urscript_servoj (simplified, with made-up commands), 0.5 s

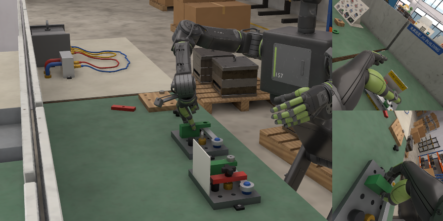R joints 105 17 -124 76 121 -108 158, 434 -171 66, -34 14 -93, -43 -90 2, 27, tips 15 23 125, 25 64 126, 6 65 126, -10 43 56, -22 42 51. L joints 24 39 10 126 50 -70 84, 517 259 264, 53 -78 -32, -83 -56 -1, 96, tips 15 12 123, 21 -106 124, 4 -106 125, -13 -107 122, -28 -104 102. Torso joints 386. Base. Camera 1610 1066 710, -61 -72 -33, -76 65 -1
right: servoj([1.8311, 0.2934, -2.1622, 1.3241, 2.1041, -1.8920, 2.7595])
right: rq_move(184)
right: set_thumb([0.015, 0.023, 0.125])
right: set_index([0.025, 0.064, 0.126])
right: set_middle([0.006, 0.065, 0.126])
right: set_ring([-0.010, 0.043, 0.056])
right: set_little([-0.022, 0.042, 0.051])
left: servoj([0.4194, 0.6879, 0.1665, 2.1962, 0.8781, -1.2194, 1.4715])
left: rq_move(0)
left: set_thumb([0.015, 0.012, 0.123])
left: set_index([0.021, -0.106, 0.124])
left: set_middle([0.004, -0.106, 0.125])
left: set_ring([-0.013, -0.107, 0.122])
left: set_little([-0.028, -0.104, 0.102])
set_torso([0.386])
set_base([0.000, 0.000, 0.0000])

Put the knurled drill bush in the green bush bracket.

right: servoj([2.0944, 0.5052, -2.1939, 1.7586, 1.8880, -1.7654, 2.8298])
right: rq_move(133)
right: set_thumb([0.015, 0.016, 0.124])
right: set_index([0.024, 0.078, 0.125])
right: set_middle([0.006, 0.077, 0.125])
right: set_ring([-0.010, 0.041, 0.062])
right: set_little([-0.021, 0.039, 0.057])
left: servoj([0.4194, 0.6877, 0.1662, 2.1974, 0.8773, -1.2200, 1.4724])
set_base([0.000, 0.000, 0.0002])
